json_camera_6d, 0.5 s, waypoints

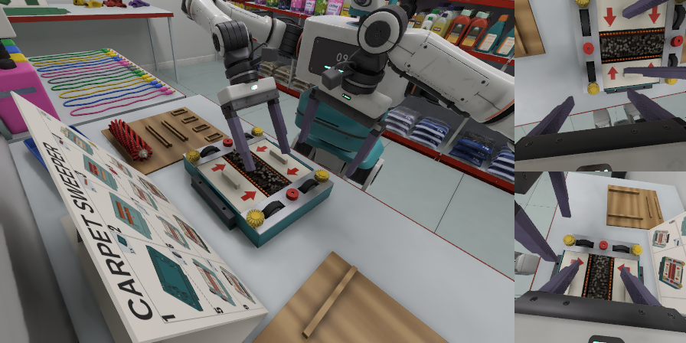R 26 -34 541, 31 93 22, -76 38 -53, 100. L 161 -44 551, -13 68 72, -68 -59 44, 128. Base. Camera 428, 8 -76 -65
{"right": {"position": [0.026, -0.034, 0.541], "rotation": [0.579, 0.004, -0.816, -0.756, 0.377, -0.535], "gripper": 0.100}, "left": {"position": [0.161, -0.044, 0.551], "rotation": [-0.726, 0.430, -0.537, -0.676, -0.592, 0.439], "gripper": 0.128}, "base": [0.000, 0.000, 0.000]}

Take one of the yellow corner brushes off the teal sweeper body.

{"right": {"position": [0.026, -0.035, 0.540], "rotation": [0.578, 0.003, -0.816, -0.756, 0.377, -0.535], "gripper": 0.100}, "left": {"position": [0.165, -0.037, 0.545], "rotation": [-0.756, 0.375, -0.537, -0.650, -0.533, 0.542], "gripper": 0.128}, "base": [0.000, 0.000, 0.000]}
